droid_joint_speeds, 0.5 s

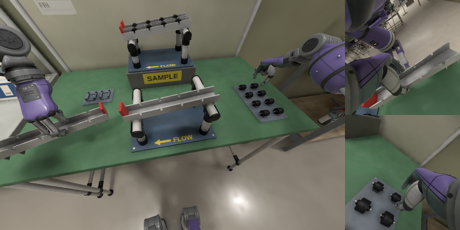R joints 82 66 -41 58 80 -59 -17, 577 -553 919, 0 0 -100, 100 0 0, 28, tips 15 17 124, 15 77 126, 6 43 74, -10 40 66. L joints 130 55 -107 87 125 -107 -128, 428 292 969, 0 1 -100, 95 32 0, 38, tips 15 -19 124, 23 -72 125, 6 -72 125, -10 -42 56. Torso joints 405. Base. Head -11 52. Camera 169 -15 1277, 60 -12 -79, -20 -98 0

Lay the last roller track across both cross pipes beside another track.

[0.00, 0.00, 0.00, 0.00, 0.00, 0.00, 0.00, 0.71, 0.000, 0.000, 0.000, 0.000, 0.000, 0.000, 0.000, 0.000, 0.000, 0.000, 0.000, 0.000, 0.15, -0.01, 0.00, 0.05, 0.31, 0.30, 0.75, 0.76, 0.000, 0.000, 0.000, 0.000, 0.000, 0.000, 0.000, 0.000, 0.000, 0.000, 0.000, 0.000, 0.002, 0.000, 0.000, 0.000, 0.00, 0.00]
